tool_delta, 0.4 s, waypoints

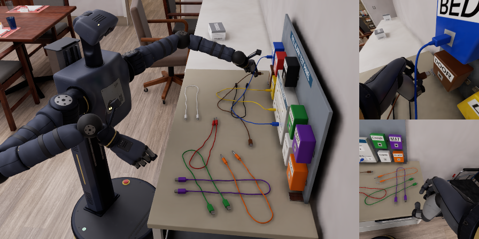R -140 717 822, 26 87 43, 85 0 -53, 14, tips 18 26 107, 18 67 108, 6 43 75, -10 40 67, -21 39 59. L 406 863 1661, 50 87 -2, -19 8 -98, 4, tips 19 -35 106, 18 -63 108, 6 -45 63, -10 -43 55, -22 -42 51. Base. Camera 941, -2 57 82, 100 4 0

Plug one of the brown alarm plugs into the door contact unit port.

R500500500500500500501t500500500i500500500m500500500r500500500l500500500 L504504537500501500496t504471475i508534471m500500500r500500500l501501501 B500500500
